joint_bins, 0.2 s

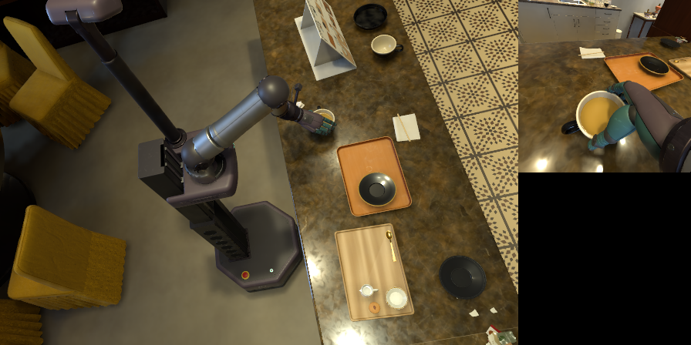R joints -10 62 30 112 54 -57 8, 512 225 63, 31 34 -89, 75 -66 0, 96, tips 14 -12 123, 22 108 123, 3 105 125, -13 100 121, -27 99 105. Torso joints 973. Base. Camera 440 -692 1532, -14 44 -89, 97 -13 -21

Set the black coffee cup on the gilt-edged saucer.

134 115 130 134 134 134 122 235 128 128 128 128 128 128 128 128 128 128 128 128 128 128 128 128 128 128 128
